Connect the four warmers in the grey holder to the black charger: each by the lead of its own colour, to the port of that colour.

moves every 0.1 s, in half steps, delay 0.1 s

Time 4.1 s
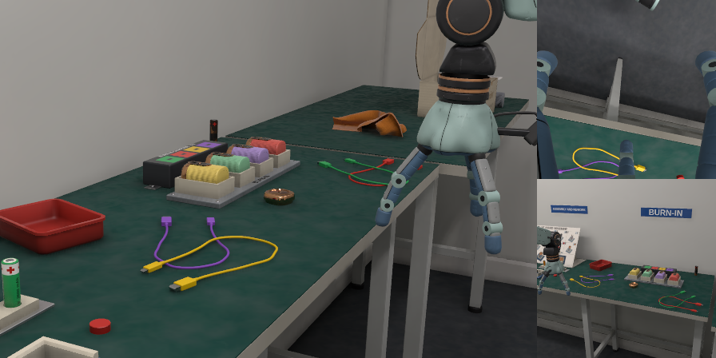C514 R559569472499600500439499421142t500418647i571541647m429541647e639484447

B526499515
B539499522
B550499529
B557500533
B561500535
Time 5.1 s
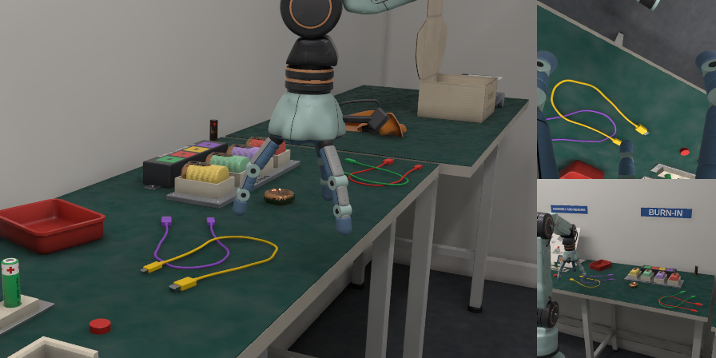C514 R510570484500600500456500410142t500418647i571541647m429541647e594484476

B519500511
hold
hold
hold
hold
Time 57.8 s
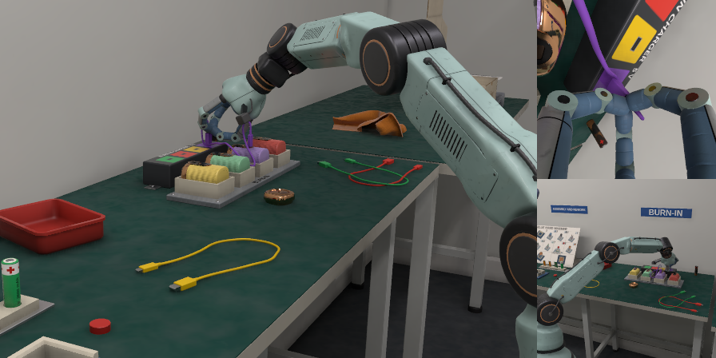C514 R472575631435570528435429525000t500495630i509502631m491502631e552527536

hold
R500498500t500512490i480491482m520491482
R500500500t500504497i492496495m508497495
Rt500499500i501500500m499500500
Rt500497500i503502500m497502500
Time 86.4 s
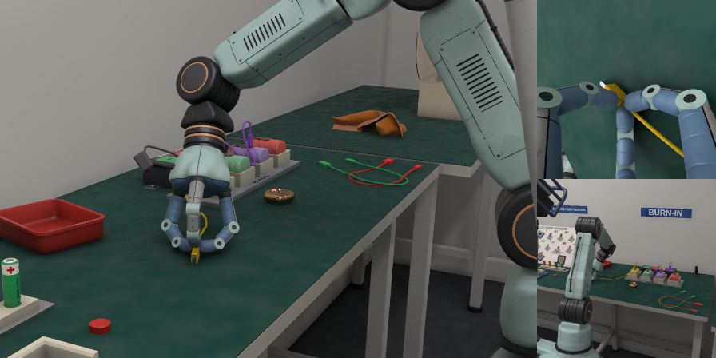C514 R478591499498584446504555584007t500483631i507502632m491503632e554496516

R500474507t500503499i493498496m507498496
R500472507t500503499i492498495m508497495
R500468510t500503499i491497494m509497494
R500470510t500503499i490496494m510496494
R501482506t500504498i489496493m510496493
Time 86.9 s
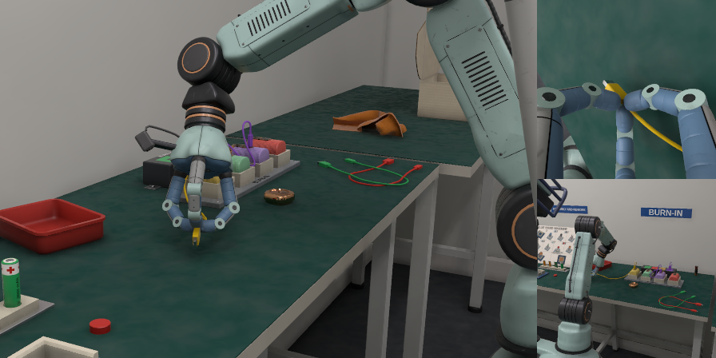C514 R478583502497584446504554584005t500485630i507502633m492503632e557495516

Rt500504498i488496492m511495492
Rt500505498i487495491m512495491
Rt500505498i487495490m513495491
Rt500505498i486494489m514494490
R499496502t500506498i485494489m515494489
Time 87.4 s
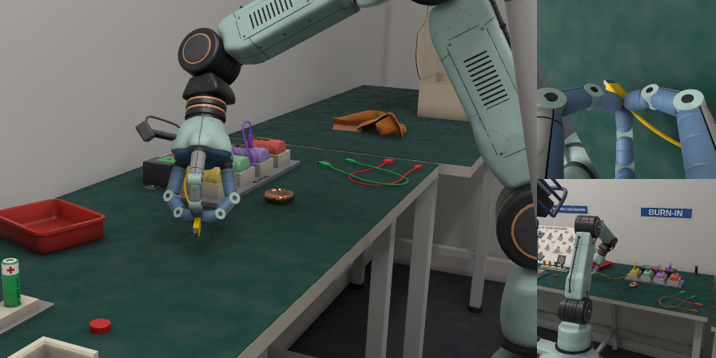C514 R478582502498584446504554584004t500486630i507502633m492503633e557495516

R500478507503502500500t500506497i484493487m516493488
R504454515506502499500t500507497m517493487
R509438529510504500500t500506497i482493486m518493486
R510434544514504500500i482493485
R515440562520506499500t500507496i481493484m519493485
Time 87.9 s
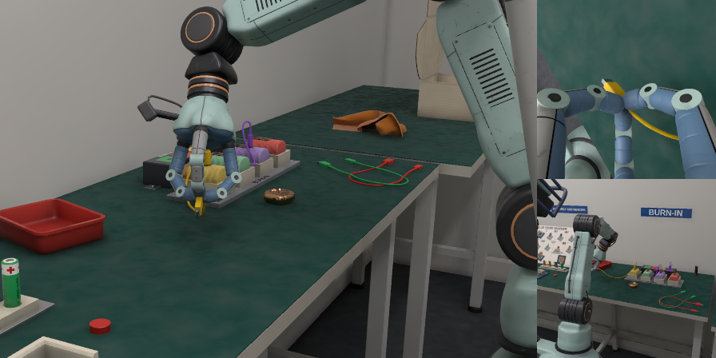C514 R479571507496587451505550587001t500489629i507500634m492501634e562492515

R517454576523508499500t500508496i480492483m520492484
R520466585524508497500t500508495i479492482m520492483
R521476588527508497500t500509495m521492482
R521482588530508496500t500510494i477491481m522491481
R521484588530510496500t500510493i477491479m523491480
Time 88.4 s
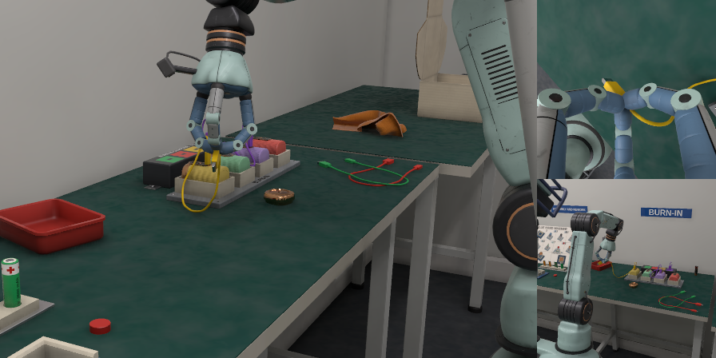C514 R485561529495596471513529595001t500490630i507500634m492500634e568490515

R521486588531510495500t500511492i476490478m523490478
R520486585532510496500t500512492i475490477m524490478
R516486585532510496500t500512491i475490476m525490476
R512488587532508493500t500513491i474489475
R504492588532510493500t500513490i473489474m526489475
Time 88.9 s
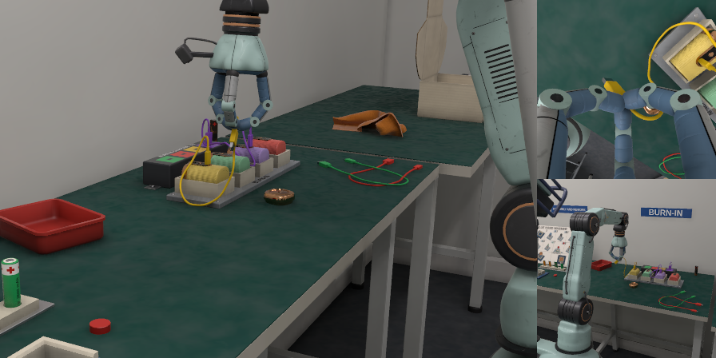C514 R490557554497600499523502597000t500490631i507500635m493500634e568490515

R494494589532510493500t500514489i473489473m526489473
R485496587532510493500i472488472m527489473
R475498588531510490500t500515488i472488471m528488472
R466500586531508490500i471488470m528488471
R457504585530508492500t500516487i471488469m529488470
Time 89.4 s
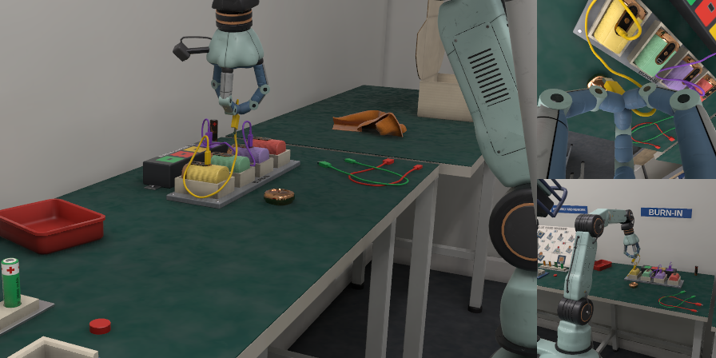C514 R487555578506596527531473591000t500490631i507499635m493500635e558495521

R453504584530508492500i470487468m529488469
R452506586529508491500t500517486i470487467m530487468
R452508586526508491500m530487467
R450510587526508491500t500518485i469487465m530487466
R454518583523506492500i468486464m531487465
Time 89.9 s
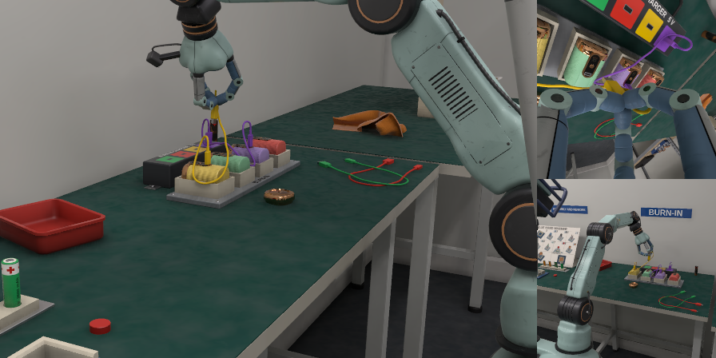C514 R475555602516586548535449579000t500490631i507499635m493500635e539511532

R458530576519504494500t500519484m531486464
R467542560515504496500
R477548543510502497500
R485546524506500499500i468486463
R491538513t500519483
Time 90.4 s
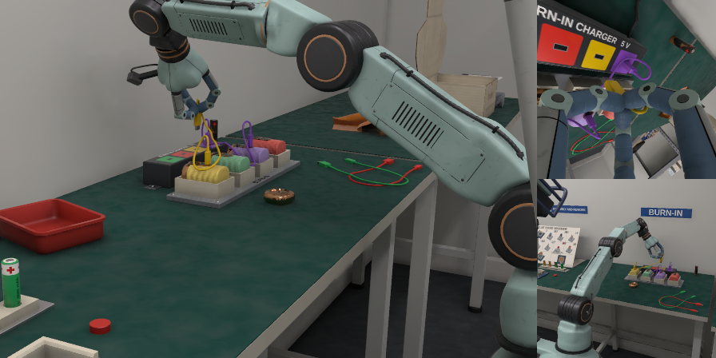C514 R467565619523578558535438570000t500490632i507499635m493500635e527529540

R495522507
hold
hold
hold
hold
R502506497
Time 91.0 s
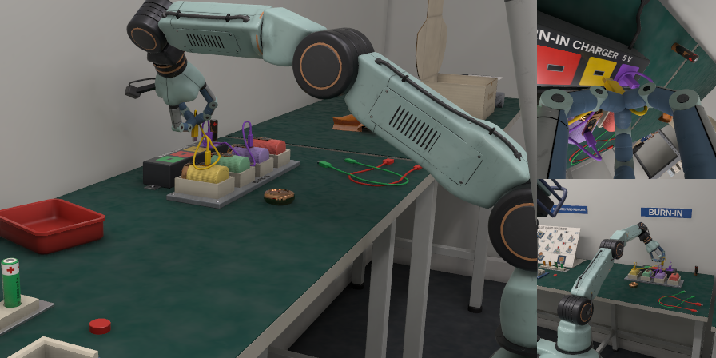C514 R466569620522578559535437570000t500490632i507499635m493500635e527530541

R505510496500498497500
R504510498
R500512500
R500510500
R500508500
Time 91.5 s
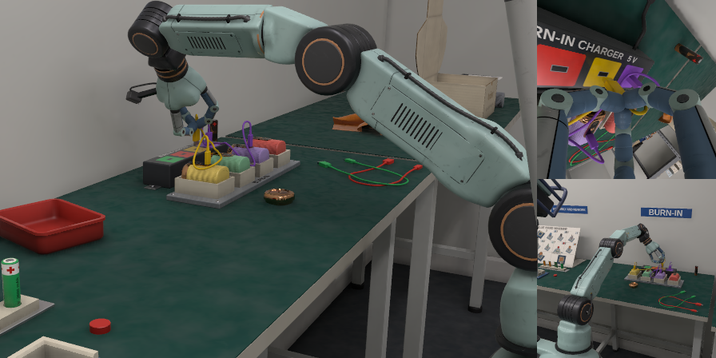C514 R467571620523578559534437570000t500490632i507499635m493500635e528528540

R500508500
R500508500
R500506500
R500506500
hold
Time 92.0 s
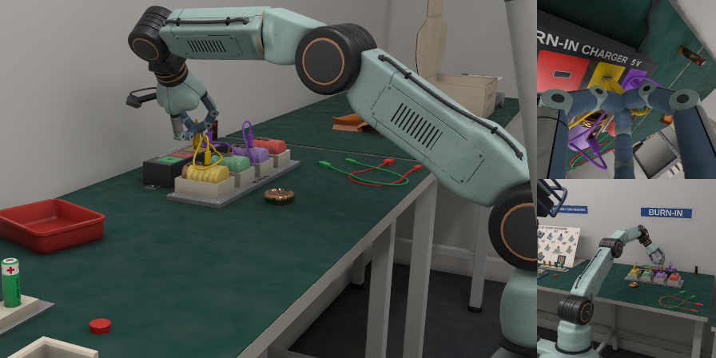C514 R467573620523578559534437570000t500490632i507499635m493500635e528528540

R500504500
hold
hold
R500508500
R500514500
R500518500
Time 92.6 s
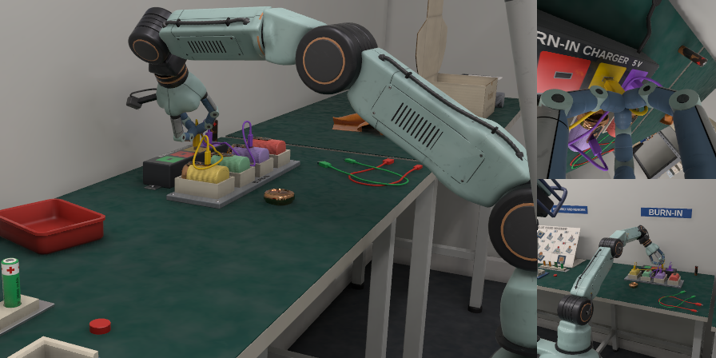C514 R467574620523578559534437570000t500491632i507499635m493500635e528528540

R500522500
R499526502
R499524502
R499526502
R499524502
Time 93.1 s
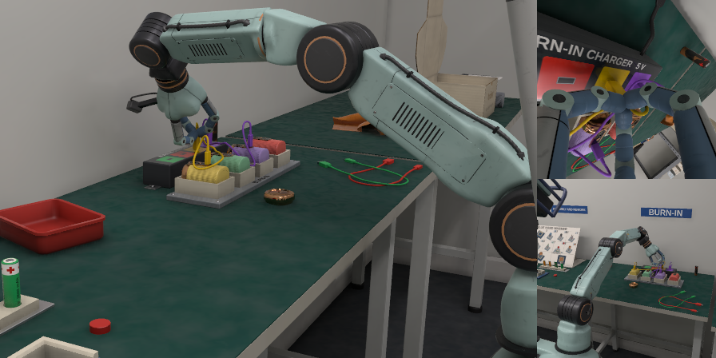C514 R467575620522577559534437570000t500492631i507501635m493501635e528528540

R499516502m532485463
R499508502
R499500502
R500496500
R500494500t500519483m532485463
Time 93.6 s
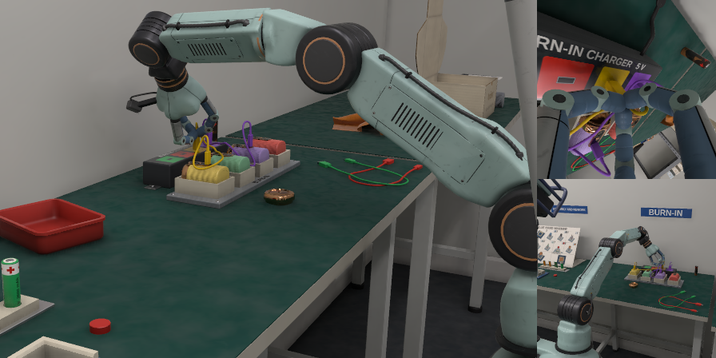C514 R467575620523578559534437570000t500491632i507500635m493500635e528528540

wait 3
Rt500520482
Ri469486463m531486463
R500498500t500515487i475489472m526489472
R499500502t500503495i491499488m509498488
Rt500493500i506507496m494507496
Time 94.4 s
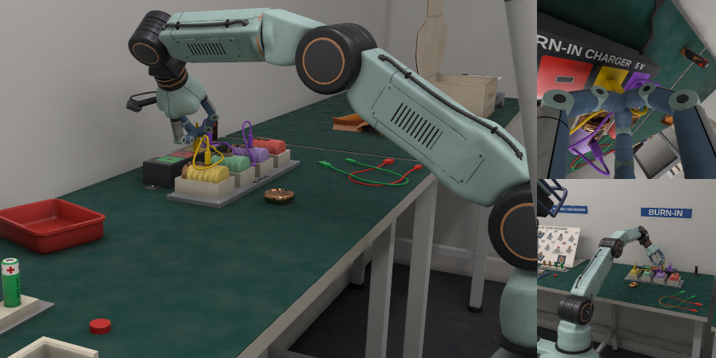C514 R467575620523578559534437570000t500491633i507499636m493500636e528528540

R500498500t500492501i509509497m491509497
R499486494t500492502i510510499m490510499
R495478487i507507501m493506501
R491464479t500499500i502503501m498502501
R490454473i499500501
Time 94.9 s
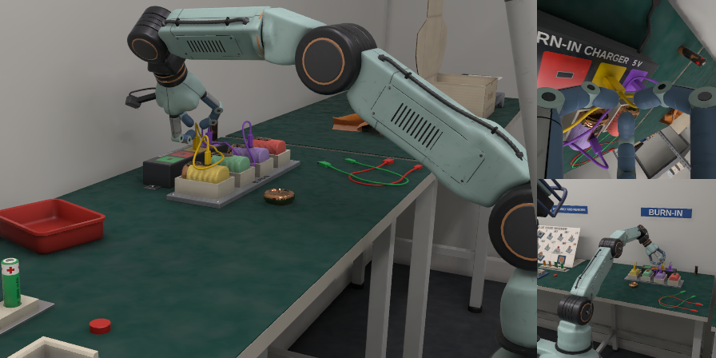C514 R466571618523578559534437570021t500482633i517510632m483510632e527528539

R492446477
R493446483m501499500
R497466490
hold
hold
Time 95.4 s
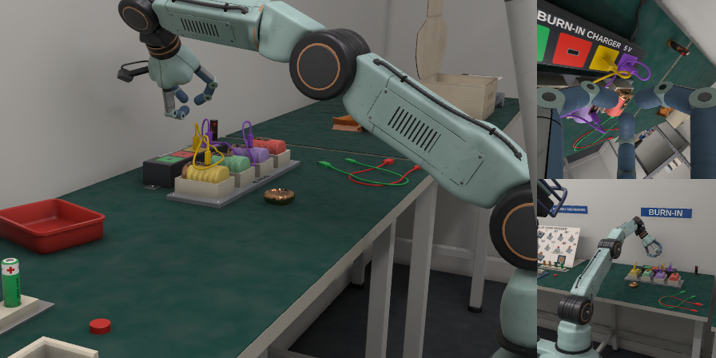C514 R464559613522578559534437570019t500482633i515509633m484509633e525530538

hold
R517490504498494496500t500493500i506503500m495503500
R537482507495486489500
R556484508492480484500m495503500
R563496508491476481500
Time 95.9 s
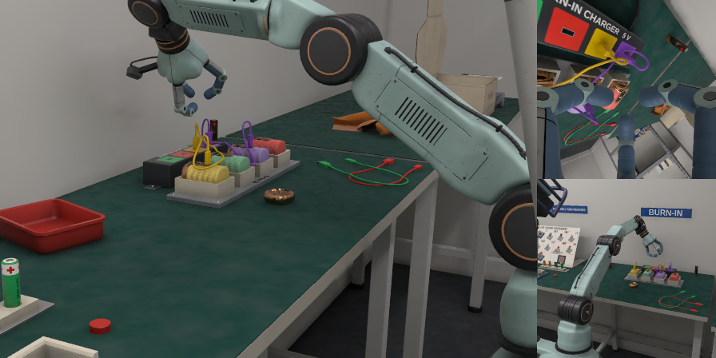C514 R471557615523578558523438575031t500476633i520512633m480511632e532521536

R567502509489472480500
R566504507488472479500
R560504508491472479500
R557504509491472479500
R556504508489472477500
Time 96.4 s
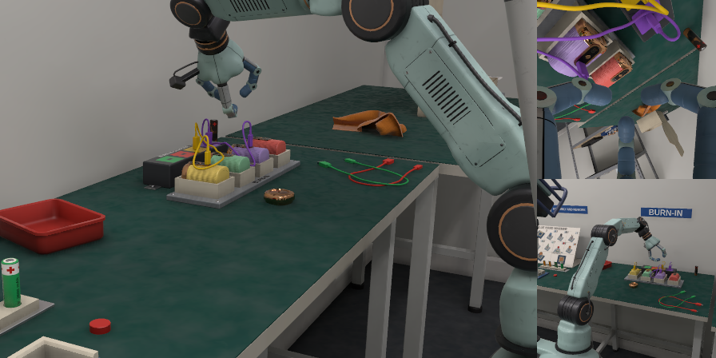C514 R488558617523579558490443582033t500475633i521512633m479512633e546506532

R553504508488472479500
R550504509489472480500
R550504506491472479500
R549504507489472477500
R546502508488472479500
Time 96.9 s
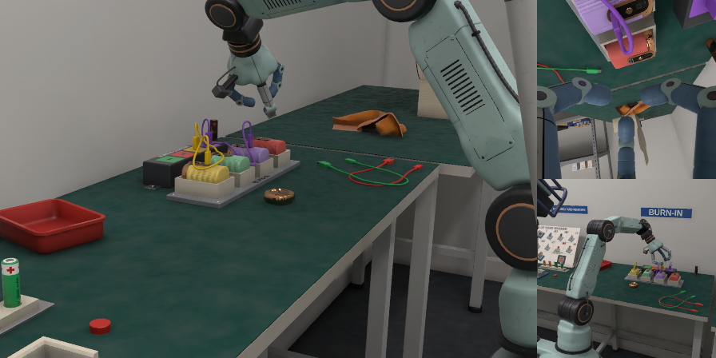C514 R502559619523579556457457579033t500475633i521512633m479512633e555499530

R547502509489470480500
R547502506491470479500
R546504508489470477500
R546504508488472479500
R543502508489472480500
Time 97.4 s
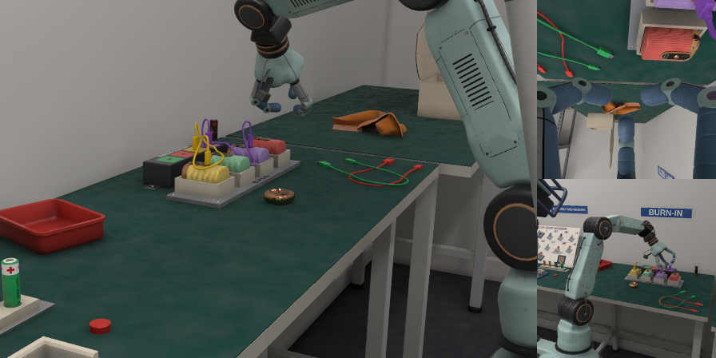C514 R515560621523580555430475567033t500475633i521512633m479512633e561495527

R543500508489472480500
R543502508491470479500
R543504508491470479500
R543502508489470480500
R541504507488470479500
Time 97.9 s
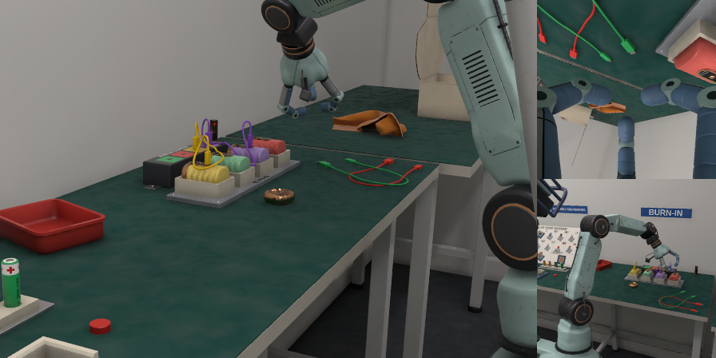C514 R527561624523581554411496545033t500475633i521512633m479512633e566492524

R541502507489472480500
R541502507489472480500
R543502508489470480500
R543502508489470480500
R543504508489470480500
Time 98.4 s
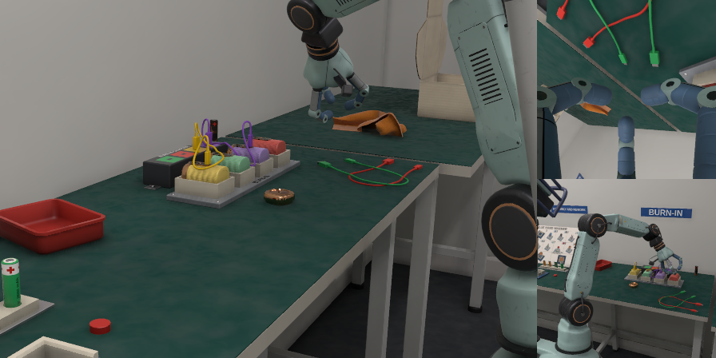C514 R538562626524582552403517518033t500475633i521512633m479512633e570491522

R542504510489470480500
R542504510489470480500
R543502508489470480500
R543502508489470480500
R543504508489470480500
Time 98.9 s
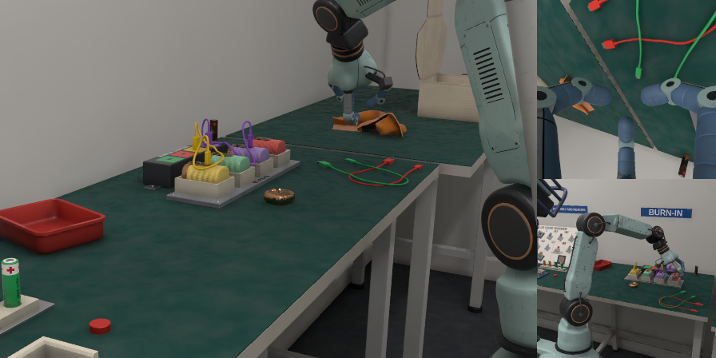C514 R550562628524582551407535488033t500475633i521512633m479512633e572490521

R545504510489470480500
R546504511489470480500
R547504509489470480500
R547506509489470480500
R549510510489470480500
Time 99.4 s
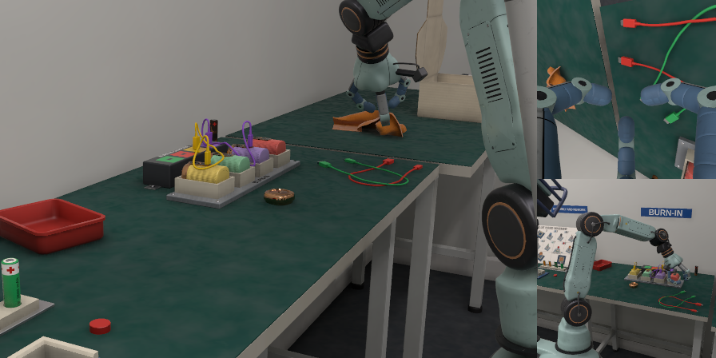C514 R563564631525583550423548459033t500475633i521512633m479512633e574489520

R549514510488470482500
R552520510488470482500
R552530510491470481500
R547542509491470481500
R541550507490472483500
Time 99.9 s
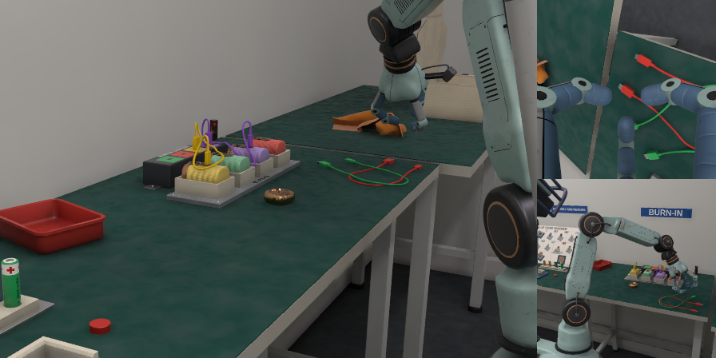C514 R576571634525584549447554435033t500475633i521512633m479512633e575489523

R533558506490476486500
R527562504494482488500
R519558504497490493500
R513544502
R507524500
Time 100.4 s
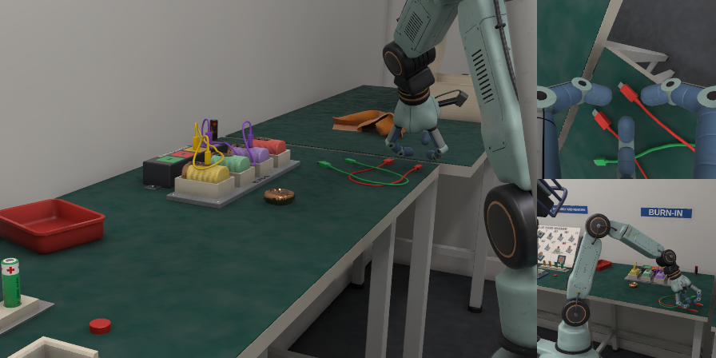C514 R583586635525584548461555426033t500475633i521512633m479512633e574491529

hold
R500502500
hold
Rt500506500i495497500m504498500
R495504504500502500500
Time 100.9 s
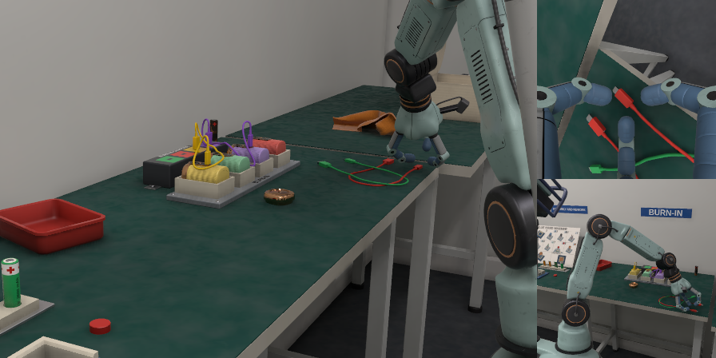C514 R583587635525584548461555426031t500477633i520512633m479512633e574492530

R491510506500504500500t500506500m504498500
R490514507500506500500t500500499i499499499m501500499
R490514507500506500500t500504497i492496495m508495495
R491516506500504500500t500501500i498499500m502498500
R495518504500504500500t500506497i491495494m509495495
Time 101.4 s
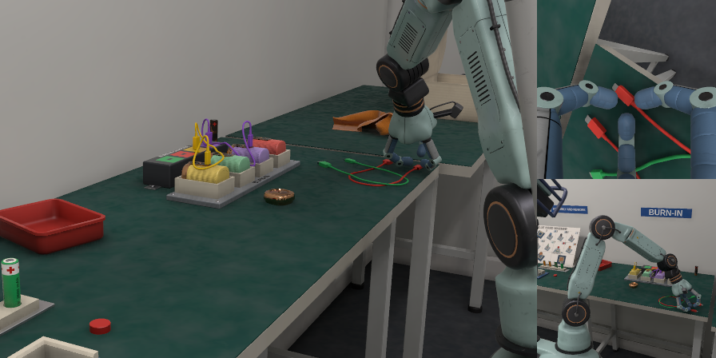C514 R581591637528584547458554428015t500483631i513507630m487508630e573493534

R496516502t500498501i502501502m498501502
R497514500t500499501m498501502
R500510500
Ri504503503m496503504
Rt500500501m496504504
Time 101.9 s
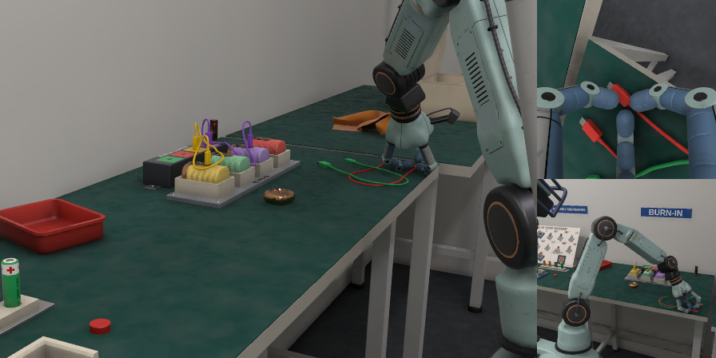C514 R580593637528584547457554428013t500483632i512506630m488505630e572494535

Ri505504503m495505504
Rt500505500i499500503m501501503
Ri498500502m502500502
Rt500505500i497499502m503500502
Rt500505500i495499500m504499500
Rt500504500i495499500m505499500
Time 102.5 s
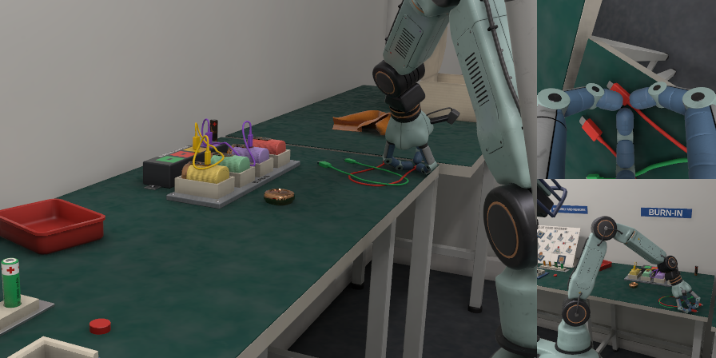C514 R580593637528584547457554428008t500488632i511505633m489504633e572494535

Rt500505500i495499500m505499500
Rt500505500i495499500m505499500
Rt500503498i494498496m505499497
Rt500504496i492497493m508497494
Rt500502497i494498495m506498495
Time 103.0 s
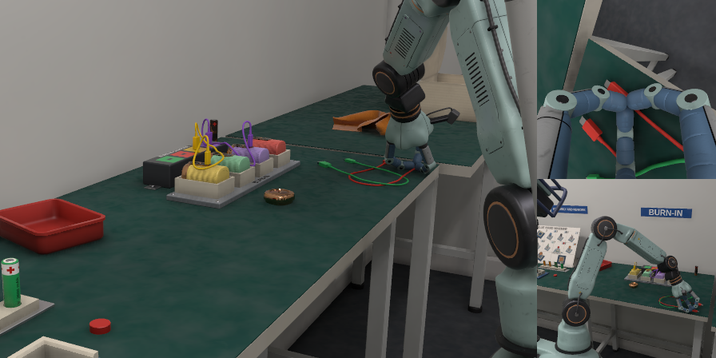C514 R580593637528584547457554428001t500492633i509503634m491503633e572494535

Rt500502498
Rt500503499i493498496m507498496
Rt500504498i492497495m507498495
Rt500505498m508498495
R503508502t500505497i491497494m509497494
Ri490496493m510497493
hold
R503504500t500506496i489495492m511496492
R501498498
R501492498t500507496i488495491m512495491
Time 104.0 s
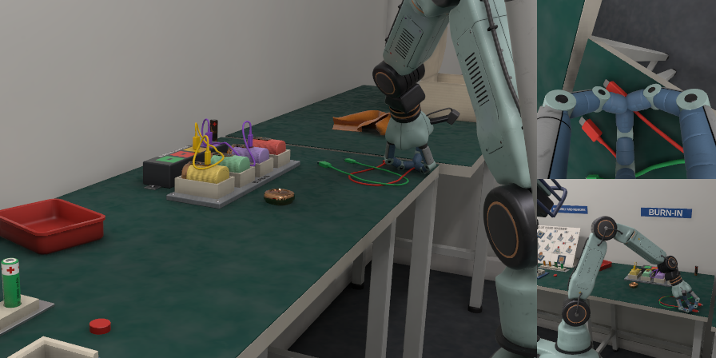C514 R580593637528584547457554428000t500493631i508503633m492503632e572494535

R500486497t500508495i487494490m513494490
R498480496
R496478495t500508494i486493488m514493488
R496474492t500509494i485492488m515493488
R496472492t500509493i484492487m516492487
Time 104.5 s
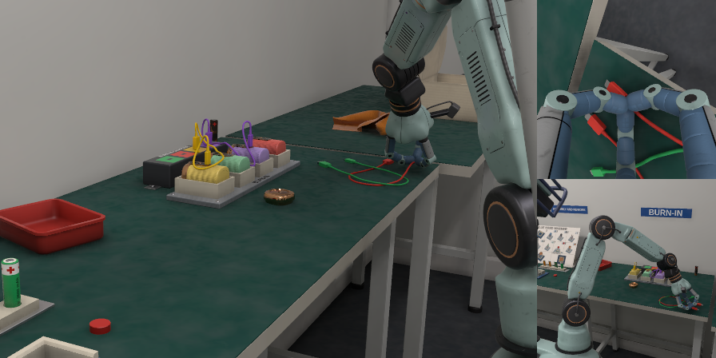C514 R580588636528584547457554428000t500494631i508503633m492503632e573492531

R496468492
R496470492t500511492i483491485m517491485
R496482495
Ri482491483m518491484
Rt500512491i481490483m519490483
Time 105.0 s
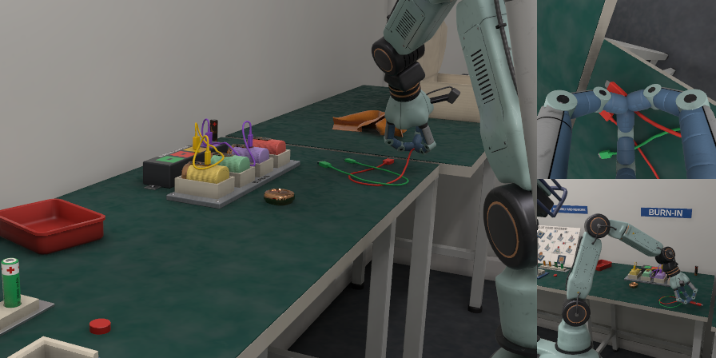C514 R579582634528584547457554428000t500494631i508503633m492503633e573491528

hold
Rt500513490i480490481m520490482
Ri479489480m520489480
Rt500514489m521489480
Rt500514488i478489478m522489479
